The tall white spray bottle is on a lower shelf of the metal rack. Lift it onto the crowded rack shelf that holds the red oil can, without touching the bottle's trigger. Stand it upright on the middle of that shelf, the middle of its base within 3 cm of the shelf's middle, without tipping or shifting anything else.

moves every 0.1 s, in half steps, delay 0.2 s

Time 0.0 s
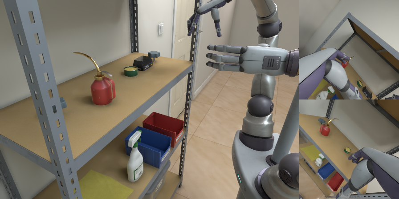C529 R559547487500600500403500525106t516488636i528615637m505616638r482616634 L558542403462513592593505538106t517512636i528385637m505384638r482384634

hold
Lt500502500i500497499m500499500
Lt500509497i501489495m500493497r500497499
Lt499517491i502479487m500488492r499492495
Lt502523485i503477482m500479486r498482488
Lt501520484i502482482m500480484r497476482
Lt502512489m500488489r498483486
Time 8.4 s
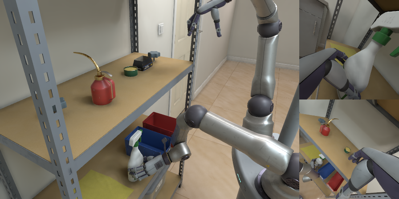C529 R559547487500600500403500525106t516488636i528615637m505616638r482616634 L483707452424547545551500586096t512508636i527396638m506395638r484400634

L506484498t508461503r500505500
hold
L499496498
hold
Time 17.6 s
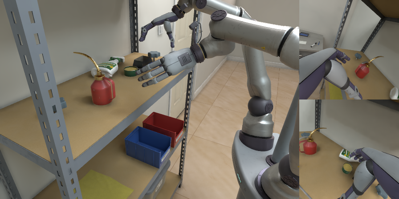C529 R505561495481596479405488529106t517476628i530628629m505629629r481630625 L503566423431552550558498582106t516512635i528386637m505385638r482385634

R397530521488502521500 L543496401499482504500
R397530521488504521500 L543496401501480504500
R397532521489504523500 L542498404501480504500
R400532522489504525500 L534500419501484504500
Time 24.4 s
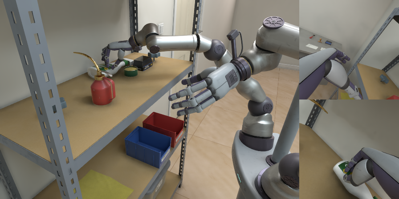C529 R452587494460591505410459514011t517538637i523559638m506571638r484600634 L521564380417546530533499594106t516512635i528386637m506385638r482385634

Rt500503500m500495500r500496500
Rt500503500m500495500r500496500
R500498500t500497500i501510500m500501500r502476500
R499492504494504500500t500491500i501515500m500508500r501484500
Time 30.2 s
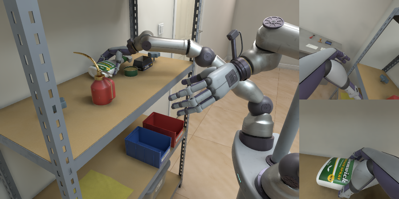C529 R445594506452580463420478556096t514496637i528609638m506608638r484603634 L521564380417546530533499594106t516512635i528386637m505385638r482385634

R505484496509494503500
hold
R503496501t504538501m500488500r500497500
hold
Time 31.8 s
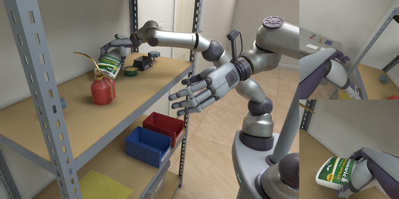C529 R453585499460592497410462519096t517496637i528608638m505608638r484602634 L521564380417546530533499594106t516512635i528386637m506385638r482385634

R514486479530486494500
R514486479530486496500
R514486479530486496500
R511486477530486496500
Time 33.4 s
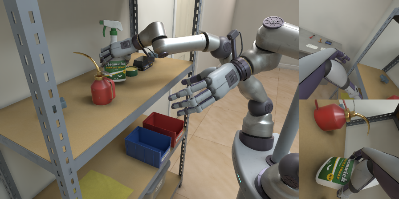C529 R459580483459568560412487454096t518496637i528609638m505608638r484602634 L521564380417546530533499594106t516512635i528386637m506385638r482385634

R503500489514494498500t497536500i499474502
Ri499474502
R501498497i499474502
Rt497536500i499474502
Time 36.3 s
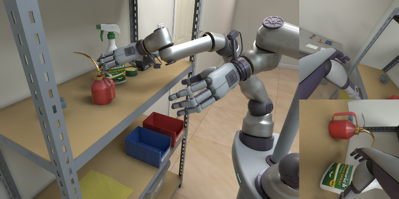C529 R464581472456561565415494448106t518470626i530632627m506632628r481631624 L521564380417546530533499594106t516512635i528386637m505385638r482385634

R575478458494504500500
R582484454493504498500
R584488453494502496500
R580494457496502495500
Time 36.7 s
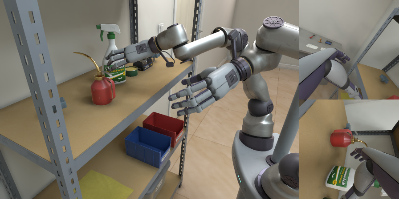C529 R478577463457563565414492450106t517469625i530632626m505633627r481633622 L521564380417546530533499594106t516512635i528386637m505385638r482385634

R572496462497502497500
R555498469497502497500
R530500484
R511500494
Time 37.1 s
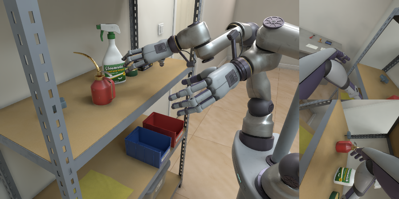C529 R495575454459566563413492452106t517469625i530632626m506633627r481633622 L521564380417546530533499594106t516512635i528386637m505385638r482385634

hold
hold
hold
hold
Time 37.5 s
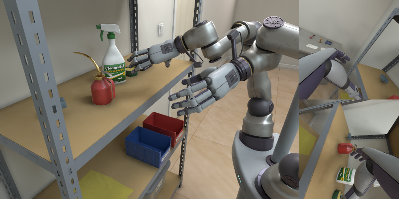C529 R500575451460567563412493452106t517469625i530632626m505633627r481633622 L521564380417546530533499594106t516512635i528386637m505385638r482385634

hold
hold
hold
hold
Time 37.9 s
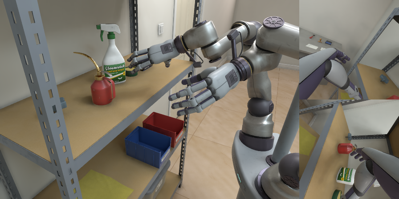C529 R500575451460567563412493452106t517469625i530632626m505633627r481633622 L521564380417546530533499594106t516512635i528386637m506385638r482385634

hold
hold
hold
hold
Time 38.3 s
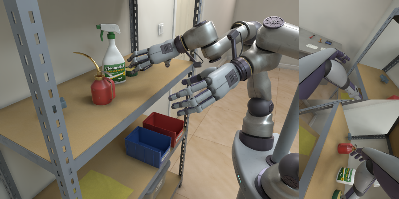C529 R500575451460567563412493452106t517469625i530632626m505633627r481633622 L521564380417546530533499594106t516512635i528386637m505385638r482385634

done
